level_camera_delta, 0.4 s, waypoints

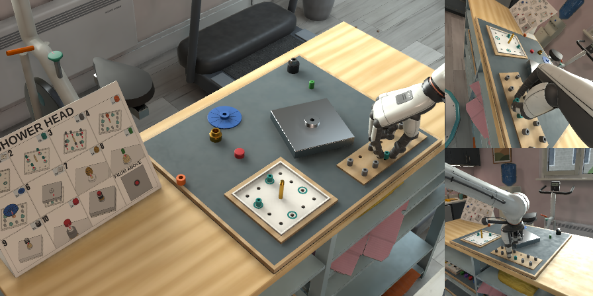R 416 1102 1132, 1 100 0, -100 1 6, 0, tips 21 50 176, 23 81 178, 9 63 95, -14 57 85, -30 58 76. Base. Camera 2008, 0 69 72, 100 0 0

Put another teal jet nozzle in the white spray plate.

R484467492500502500499t501510497i501491497m500500495r499501496l500501496
